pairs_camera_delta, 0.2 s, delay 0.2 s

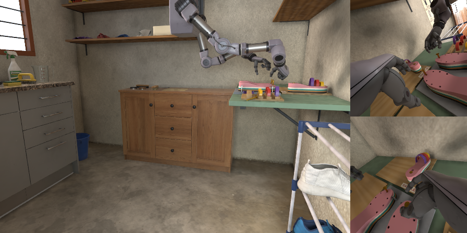R 651 -261 1497, -19 45 87, 97 20 12, 25, tips 15 19 124, 23 75 126, 5 43 74, -11 40 66, -27 38 59. L 657 -343 1734, 16 97 -16, -62 23 75, 74, tips 15 -2 125, 25 -91 126, 5 -91 125, -11 -40 66, -27 -38 59. Base. Camera 1049, 0 -98 -22

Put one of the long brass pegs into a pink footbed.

R: position x=+0 y=+0 z=-2 rotation rx=-0.1 ry=+0.0 rz=+0.0 grip=-20 thumb thumb_x=+0 thumb_y=+14 thumb_z=+0 index index_x=-2 index_y=-18 index_z=+0 middle middle_x=+0 middle_y=+0 middle_z=+0 ring ring_x=+0 ring_y=+0 ring_z=+0 little little_x=+0 little_y=+0 little_z=-1 | L: position x=+0 y=+1 z=-3 rotation rx=-0.1 ry=+0.0 rz=+0.0 grip=+1 thumb thumb_x=+0 thumb_y=+1 thumb_z=+0 index index_x=+0 index_y=+0 index_z=+0 middle middle_x=+0 middle_y=+0 middle_z=+0 ring ring_x=+0 ring_y=+0 ring_z=+0 little little_x=+0 little_y=+0 little_z=+0 | base forward=+25 left=-84 turn_left=+9.8
